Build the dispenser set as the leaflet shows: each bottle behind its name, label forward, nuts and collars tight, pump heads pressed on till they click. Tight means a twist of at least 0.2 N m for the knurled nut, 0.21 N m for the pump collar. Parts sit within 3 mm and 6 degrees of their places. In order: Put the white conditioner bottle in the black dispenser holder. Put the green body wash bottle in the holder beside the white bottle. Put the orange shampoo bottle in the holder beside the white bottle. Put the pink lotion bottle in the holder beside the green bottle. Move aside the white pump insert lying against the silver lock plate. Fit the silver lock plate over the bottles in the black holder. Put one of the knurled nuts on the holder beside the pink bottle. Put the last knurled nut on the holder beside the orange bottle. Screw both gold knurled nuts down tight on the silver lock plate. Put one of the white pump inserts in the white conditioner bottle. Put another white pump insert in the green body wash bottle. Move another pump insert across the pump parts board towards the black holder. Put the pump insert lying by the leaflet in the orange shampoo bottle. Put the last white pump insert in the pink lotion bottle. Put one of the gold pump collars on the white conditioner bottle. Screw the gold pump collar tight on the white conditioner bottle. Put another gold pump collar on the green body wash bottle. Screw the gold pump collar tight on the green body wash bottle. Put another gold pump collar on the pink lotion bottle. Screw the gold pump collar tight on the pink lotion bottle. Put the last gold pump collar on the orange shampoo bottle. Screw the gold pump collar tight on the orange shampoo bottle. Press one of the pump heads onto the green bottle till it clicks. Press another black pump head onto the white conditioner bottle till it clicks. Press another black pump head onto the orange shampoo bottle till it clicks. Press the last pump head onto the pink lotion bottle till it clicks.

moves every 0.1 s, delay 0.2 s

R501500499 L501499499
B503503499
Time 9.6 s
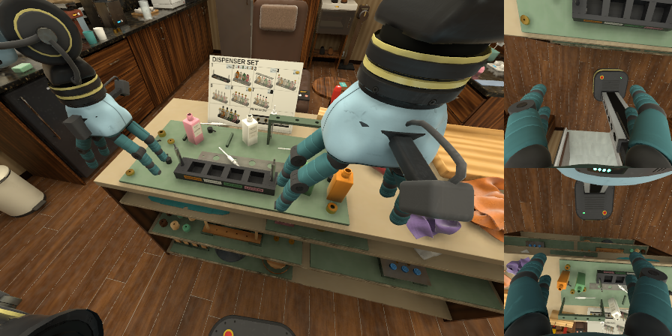C548 R525553282500600500401500513111t519434631i519566631m481566631r481434631e592534282 L436574318500600500599500487112t519566631i519434631m481434631r481566631e387517259

B509510498
B518519496
L497502502 B527527493
B535535491
B540541490
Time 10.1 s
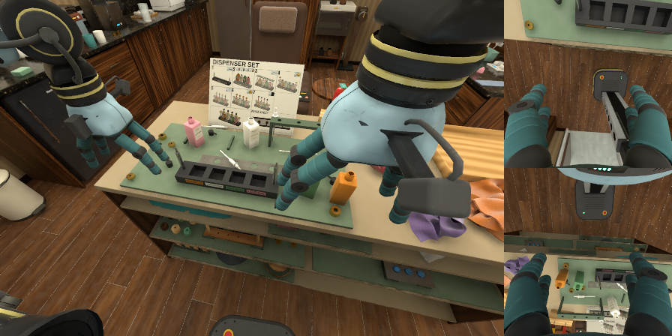C548 R524553283500600500401500513111t519434631i519566631m481566631r481434631e591534284 L436574319500600500599500487112t519566631i519434631m481434631r481566631e386517261

B543544490
B545545489
B544544489
B541541490
B535536492
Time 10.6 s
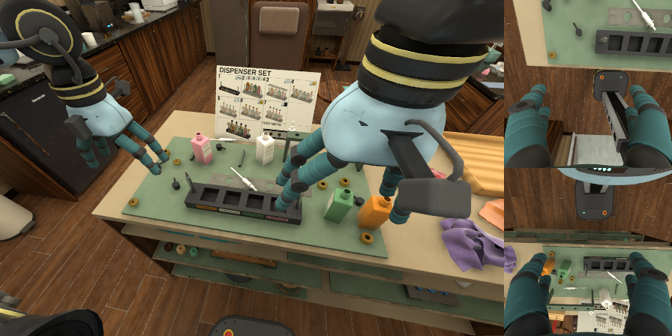C548 R525553283500600500401500513111t519434631i519566631m481566631r481434631e592534281 L436574318500600499599500487112t519566631i519434631m481434631r481566631e388517259

B529530493
B521522495
R503499495 B512512497
hold
hold
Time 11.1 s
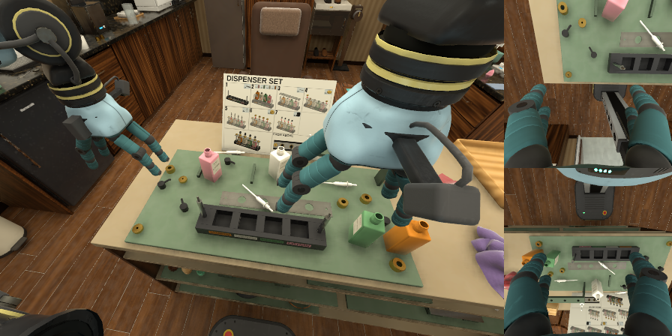C548 R525553281500600500401500513111t519434631i519566631m481566631r481434631e594534280 L437575317500600499599499487112t519566631i519434631m481434631r481566631e389517257

hold
hold
hold
hold
hold
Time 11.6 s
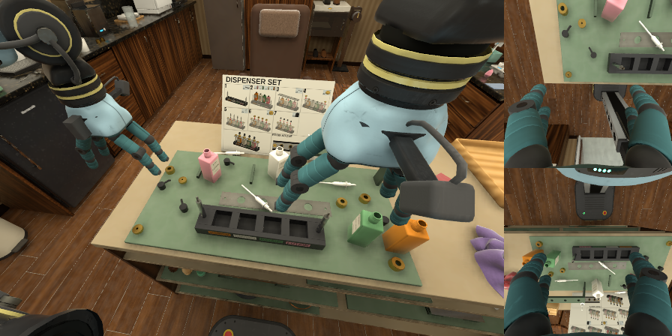C548 R525553282500600500401500513111t519434631i519566631m481566631r481434631e592534282 L436574318500600499599500487112t519566631i519434631m481434631r481566631e387517259

hold
R502500497
R501504499e500505500 L501504499e501504501
R500512500e500513500 L500512500e501512501
R500520500e500521500 L500520500e501520501
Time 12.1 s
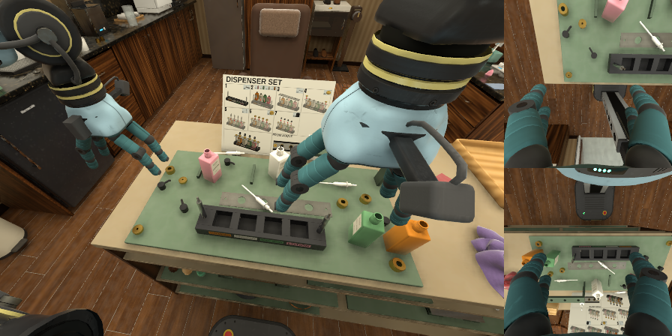C548 R525553282500600500401500513111t519434631i519566631m481566631r481434631e592534282 L436574318500600500599500487112t519566631i519434631m481434631r481566631e387517259

R501522499e500523500 L501522499e500523501
R501518498e500519500 L501518498e500519501
hold
hold
hold
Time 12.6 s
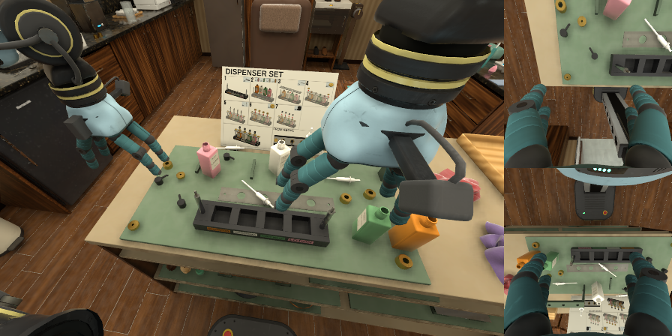C548 R525553282500600500401500513111t519434631i519566631m481566631r481434631e592534281 L436574318500600500599500487112t519566631i519434631m481434631r481566631e387518259

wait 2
L500499499
L497498499500499500500
L492497500501497499500e497502495
L487497501502495498500e494505491
L481496501502493496500e492507487
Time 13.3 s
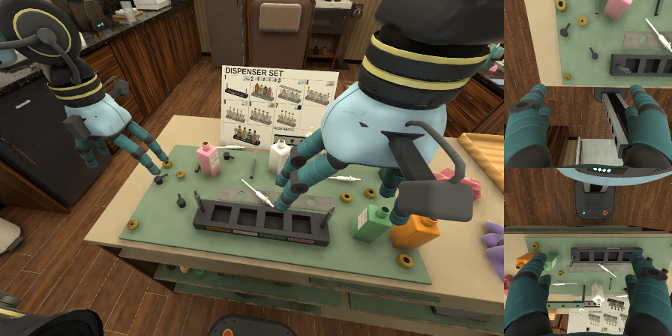C548 R525553282500600500401500513111t519434631i519566631m481566631r481434631e592534282 L435574318501600500599499488112t519566631i519434631m481434631r481566631e387518259

L476496501502491495500e489511484
L472496500502490494500e487515482
L470498500502489493500e486518481
L470500499502489492500e485523481
L472503499502489490500e485527482
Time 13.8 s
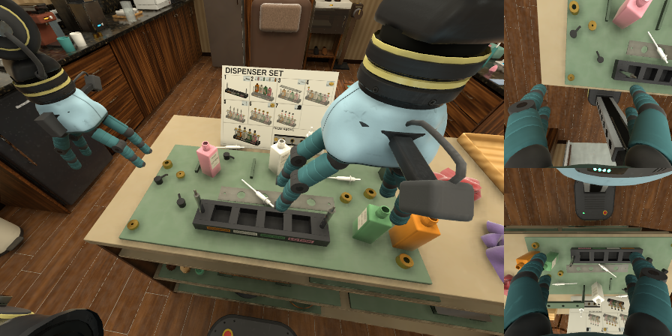C548 R525553282500600500401500513111t519434631i519566631m481566631r481434631e592534282 L423573320510599504599490503112t519566631i519434631m481434631r481566631e381524251

L475507499501490489500e485532485
L479511500500492488500e486535490
L486515502500495487500e488538497
L494518504499498487500e490540504
L503519507499501488500e492541511
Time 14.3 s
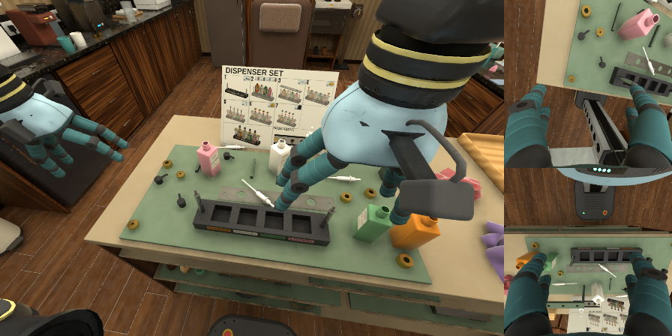C548 R525553282500600500401500513111t519434631i519566631m481566631r481434631e592534282 L415576320526596507595473514112t519566631i519434631m481434631r481566631e375537245

L511519510498504490500e495538519
L519517512498506492500e498532526
L524514513498509495500e501525531
L528510514498510497500e505520534
Re500500499 L528507514499512501500e508510536
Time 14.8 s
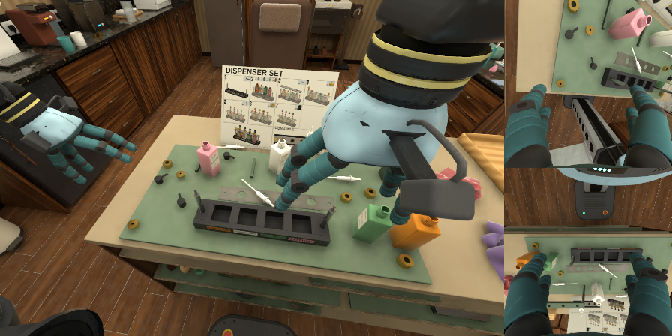C548 R525553282500600500401500513111t519434631i519566631m481566631r481434631e592534282 L419584325540591503591459510112t519566631i519434631m481434631r481566631e374552253

L527503515500512504500e511503536
Re500500500 L524499515501512508500e511492534
L520495514501511511500e513485532
L514492512502509513500e513477526
L507490511502507514500e512476521
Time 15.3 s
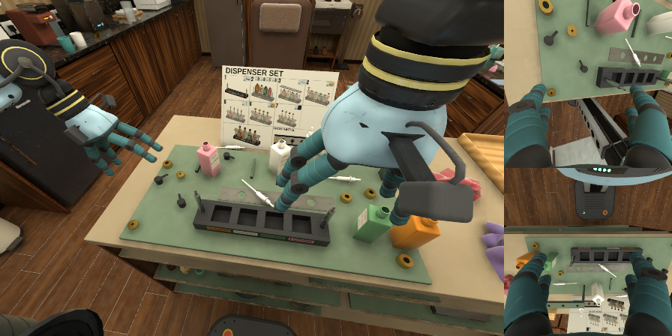C548 R525553282500600500401500513111t519434631i519566631m481566631r481434631e592534281 L430586331535594495593465494112t519566631i519434631m481434631r481566631e378553267

L502488510503505514500e512472516
L497487509503503514500e511473512
L493486507504502514500e510474508
L491485506503500513500e509476505
L490486505503499512500e508478502
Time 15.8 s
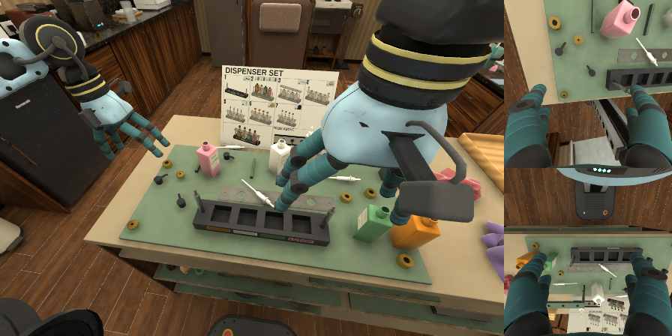C548 R525553282500600500401500513111t519434631i519566631m481566631r481434631e592533281 L429581336513599497598487486112t519566631i519434631m481434631r481566631e382542274

L490487504503499510500e507481501
L492490502502499508500e505485500
L494493501e504490501
L497496500501500503500
hold
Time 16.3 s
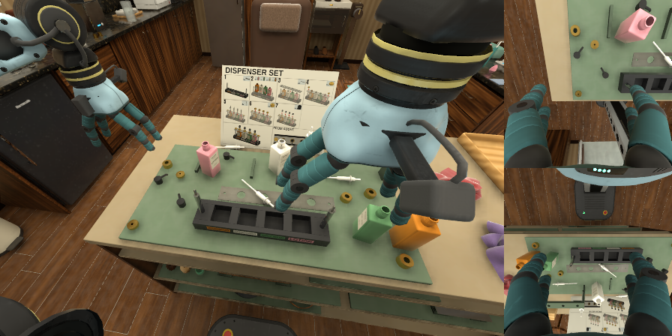C548 R525553282500600500401500513111t519434631i519566631m481566631r481434631e592533281 L425577338501600499599499487112t519566631i519434631m481434631r481566631e384535274

hold
hold
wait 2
L502498497
hold
hold
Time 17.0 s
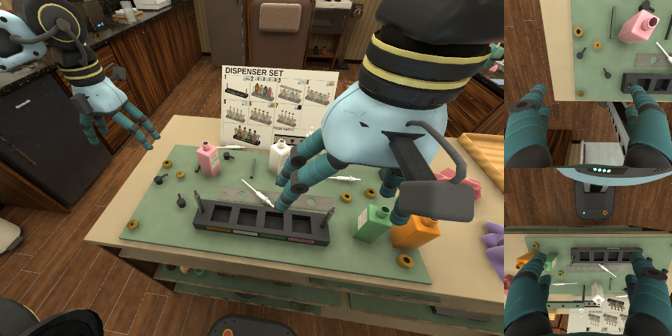C548 R525553282500600500401500513111t519434631i519566631m481566631r481434631e592534281 L425576338500600500599500487112t519566631i519434631m481434631r481566631e385534274

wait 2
R500500499
R498502501501500501500
R494504506503500504500e502499498
R489507511506501506500e505498496
R484510518509501509500e508495493
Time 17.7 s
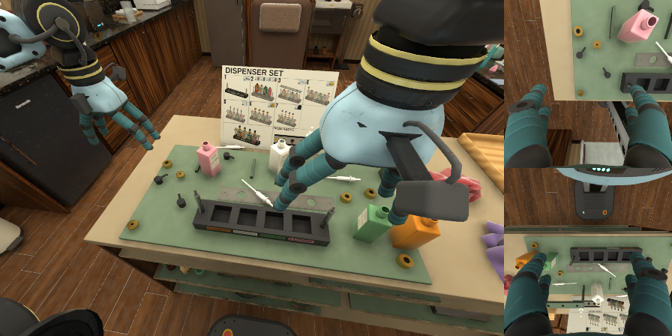C548 R523554284498600502401498513111t519434631i519566631m481566631r481434631e592534281 L425576338500600500599500487112t519566631i519434631m481434631r481566631e385534274

R480512525512500512500e510495491
R478512533516498514500e512494489
R477511542521496515500e514493487
R477509549526493516500e516492484
R479505554530490517500e518492481
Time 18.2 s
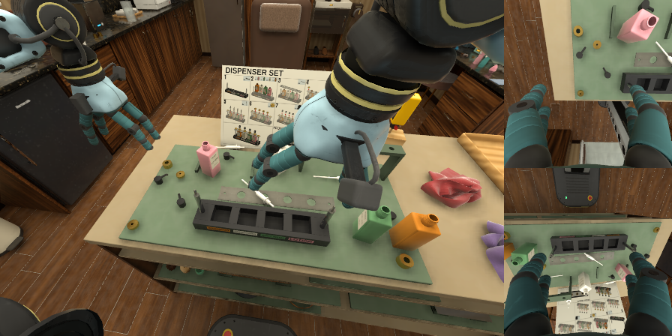C548 R515559295483597519402481510111t519434631i519566631m481566631r481434631e596531278 L425576338500600500599500487112t519566631i519434631m481434631r481566631e385534274

R482499556535485516500e520493478
R485493555539481514500e522493476
R488487549543476512500e523494474
R491482539546472509500e524496472
R494479525549467507500e524498469
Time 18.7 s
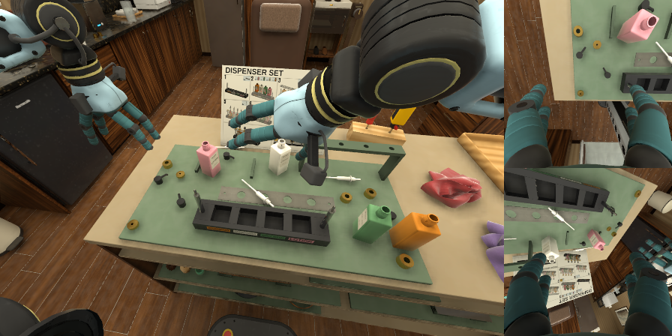C548 R506558320456572554410464474111t519434631i519566631m481566631r481434631e603527269 L425576338500600500599500487112t519566631i519434631m481434631r481566631e385534274

R496474511551464505500e524501468
R500463499553463505500e523504468
R505450491555464505500e522507471
R513445485554465503500e519510474
R520456479550466497500e517511477
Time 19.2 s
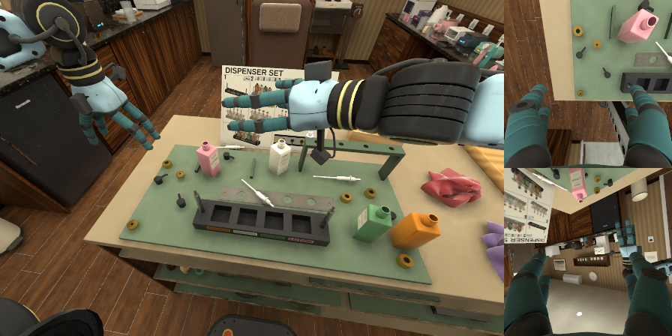C548 R503543327422522558440500420111t519434631i519566631m481566631r481434631e612527257 L425576338500600500599500487112t519566631i519434631m481434631r481566631e384534274

R528478474543468488500e516514479
R537504474536470478500e514515481
R546529478528474469500e513515482
R557551486518479461500e510512484
R568564494506485456500e507508488
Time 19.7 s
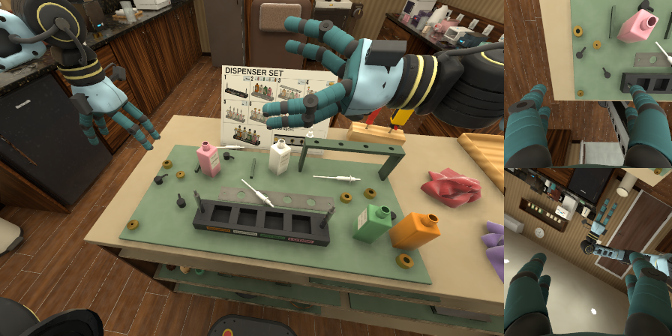C548 R514535317404512524487558419111t519434631i519566631m481566631r481434631e619532247 L425576338500600500599500487112t519566631i519434631m481434631r481566631e384534274

R579570500492494452500e504504492
R588569505481505451500e502501495
R596561507474517450500e500499499
R600550506473526452500e498496501
R599537503475532455500e497494503
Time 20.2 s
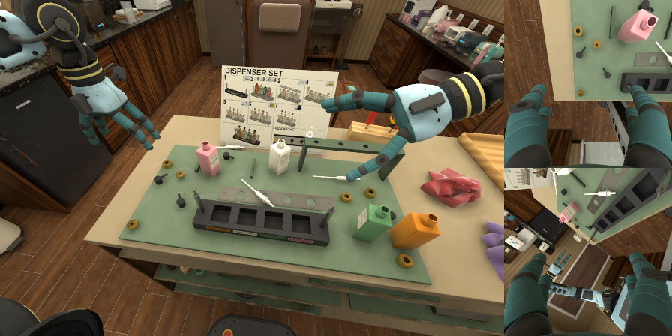C548 R547564316429570512528542414111t519434631i519566631m481566631r481434631e621536242 L425576338500600500599500487112t519566631i519434631m481434631r481566631e384534274

R593525500478534459500e497494503
R584514497482533464500e497494504
R571506494486530469500e498497504
R557502493490525474500e498496504
R541499493493519481500
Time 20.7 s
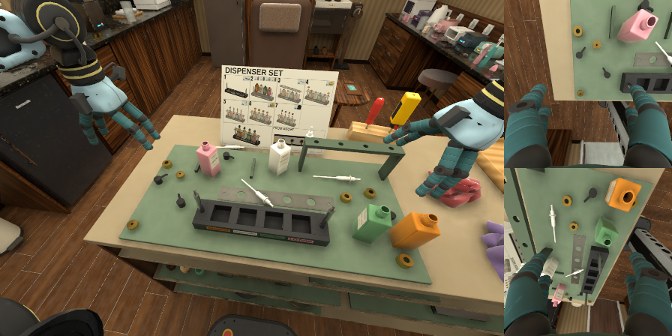C548 R586576317481598505496504400111t519434631i519566631m481566631r481434631e621535242 L425576338500600500599500487112t519566631i519434631m481434631r481566631e384534274

R526498495496512487500
R513499497498506493500
hold
hold
R500499499
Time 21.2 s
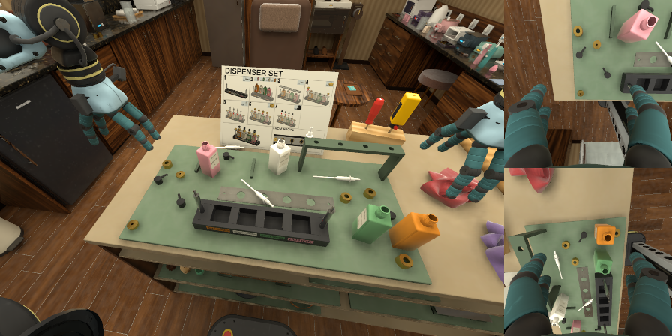C548 R598576315499600500479500402111t519434631i519566631m481566631r481434631e621534243 L425576338500600500599500487112t519566631i519434631m481434631r481566631e384534274

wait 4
R499499498
hold
hold
hold
R492502504500493500500t500506500i500494500m500494500r500506500
R482505511500484500500t500512500i500488500m500488500r500512500
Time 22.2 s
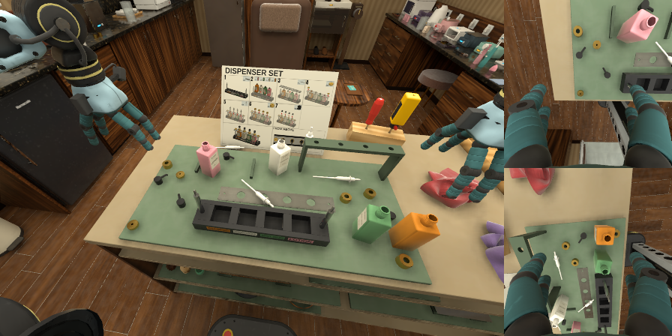C548 R598576315500600500479500402111t519434631i519566631m481566631r481434631e621534243 L425576338500600500599500487112t519566631i519434631m481434631r481566631e384534274

R470508520501472500500t500512500i500488500m500488500r500512500
R460510526502463501500t500511500i500489500m500489500r500511500
R453512531502457501500t500510500i500489500m500489500r500511500
R450514532502455501500i500488501m500488501r500512501
R449514533503454501500t500503500i500498500m500498500r500503500e473494541
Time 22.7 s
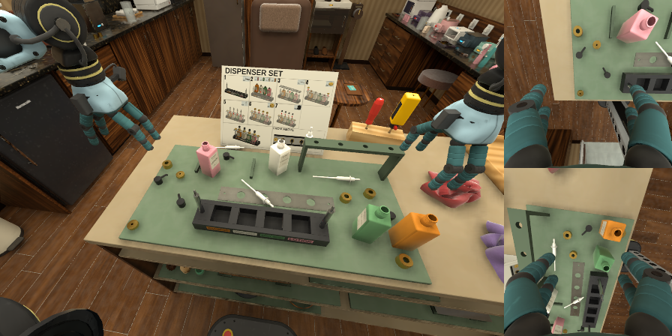C548 R588579322500600500512500401086t519449631i519552631m481552631r481448631e616531253 L425576338500600500599500487112t519566631i519434631m481434631r481566631e384534274

R449514533503453501500t500504500i500494500m500494500r500506500e471497540
R449514534504453501500t500516499i500477498m500477498r500523498e468500540
R449514534504452501500t500504500i500494500m500494500r500506500e466504540
R449514534504453500500t500495500i500506499m500506499r500494499
R449514534504453500500
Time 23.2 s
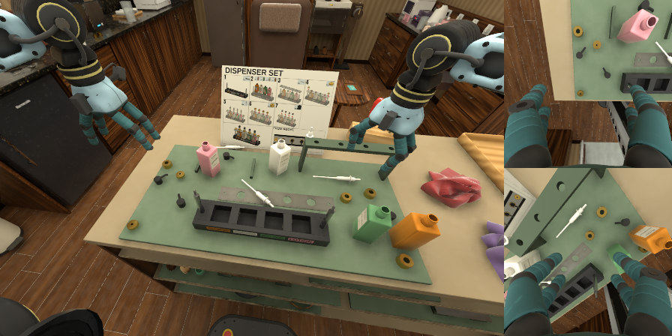C548 R566585337498600502572503431054t519463631i519534632m481534632r481466632e603529270 L425576338500600500599500487112t519566631i519434631m481434631r481566631e384534274

R449514534504453500500
R449514533504452500500
R449514533504453500500
R450514533505453499500
R453513532505456499500
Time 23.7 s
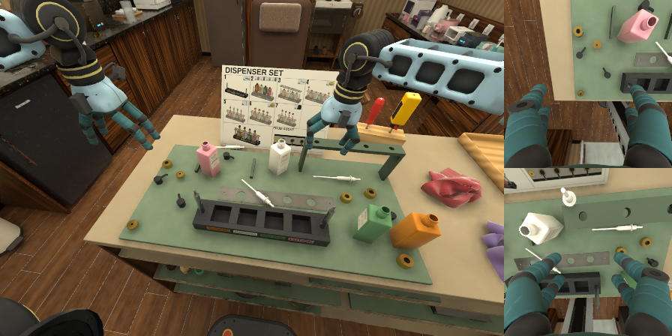C548 R545591352497600504600504494073t519455631i519544631m481544631r481456631e585535285 L425576337500600500599500487112t519566631i519434631m481434631r481566631e384534273

R457512529505459499500
R465510523504467499500
R474507517503475499500
R485504510502485500500
hold
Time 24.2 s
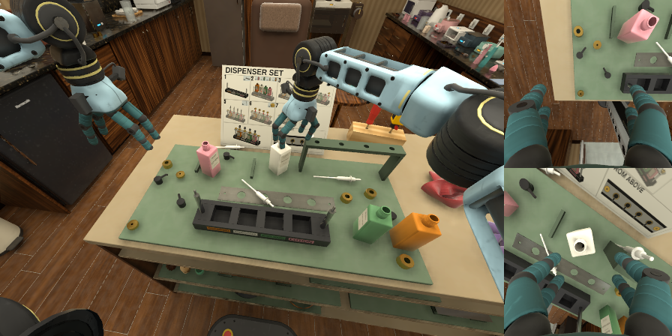C548 R526596364495600506586501551073t519455631i519545631m481545631r481455631e563543293 L425576337500600500599500487112t519566631i519434631m481434631r481566631e385534273

hold
hold
R501499498501500500500
hold
hold
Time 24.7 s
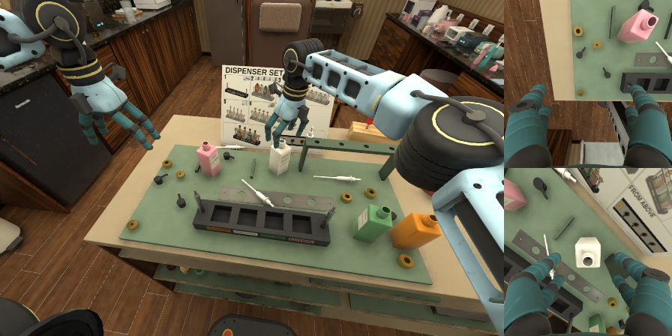C548 R523597367495600507581500558073t519455631i519545631m481545631r481455631e560544293 L425576337500600500599500487112t519566631i519434631m481434631r481566631e385534273

hold
R501510499
R501520499
R500531499500499500500
R500535499
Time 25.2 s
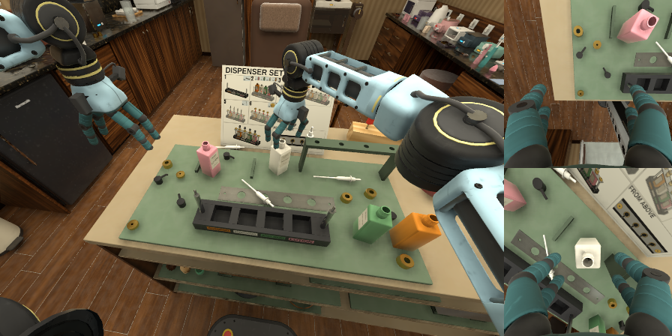C548 R523600367495600507581500558073t519455631i519545631m481545631r481455631e560545294 L425576337500600500599500487112t519566631i519434631m481434631r481566631e385534274

R500532500
R500524499501500500500
R500514499
hold
hold
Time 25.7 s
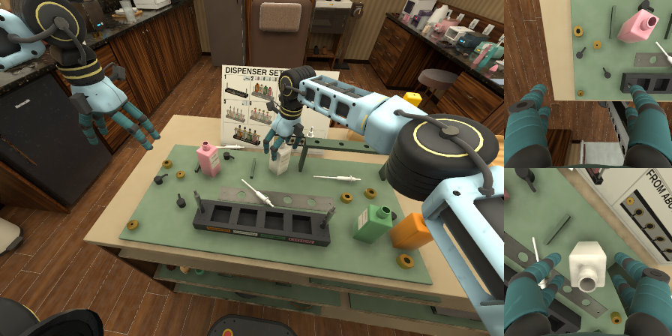C548 R523612367495600507581500559073t519455631i519545631m481545631r481455631e560551294 L425576337500600500599500487112t519566631i519434631m481434631r481566631e385534273

hold
hold
hold
R502499498
R503499497
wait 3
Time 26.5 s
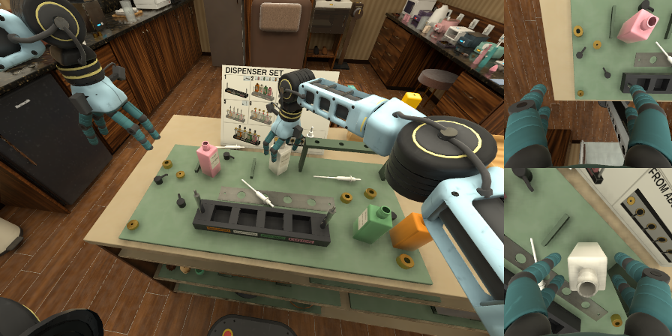C548 R523612367495600507581500559073t519455631i519545631m481545631r481455631e561551294 L425576337500600500599500487112t519566631i519434631m481434631r481566631e385534273

hold
R500500498500499500500t500511500i500488500m500488500r500512500
hold
Rt500511500i500488500m500488500r500512500
Rt500501500i500497500m500497500r500503500
R501499498500501500500t500507499i500489499m500489499r500511499
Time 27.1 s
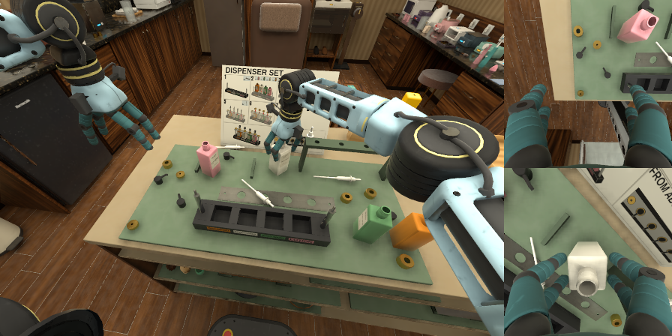C548 R523612367495600507580500560052t519466631i519534631m481534631r481466631e560551294 L425576337500600500599500487112t519566631i519434631m481434631r481566631e385534273

Rt500514497i500480496m500480496r500520496
Rt500518496i500474493m500474493r500526493
hold
hold
R500488496
R498477492500503500500
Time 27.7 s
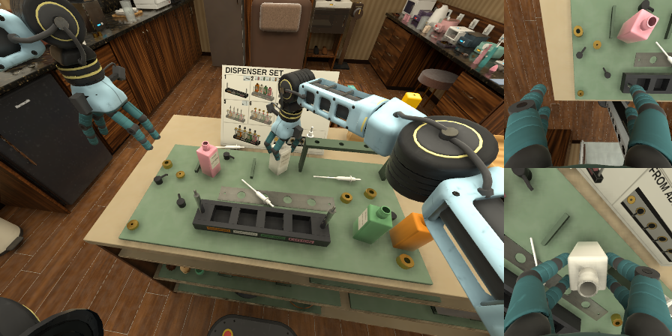C548 R523612367495600507581500559044t519470631i519530631m481530631r481470631e560551294 L425576337500600500599500487112t519566631i519434631m481434631r481566631e385534273

R491468478500508500500e515473495
R483466463500515500500e523468492
R477468450500519500500e524465490
R474472443500522500500
R472480440499524500500
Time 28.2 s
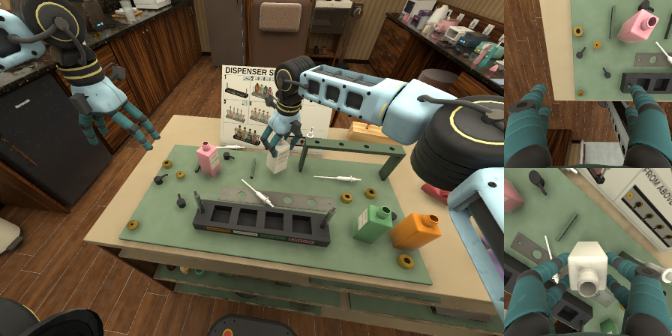C548 R518601357496600509588499547044t519470631i519530631m481530631r481470631e567541292 L425576337500600500599500487112t519566631i519434631m481434631r481566631e385534273

R470487438499525501500
R469496437499526501500
R469502437499525501500
R472507440499524500500e489484495
R474510445499522500500e485486496
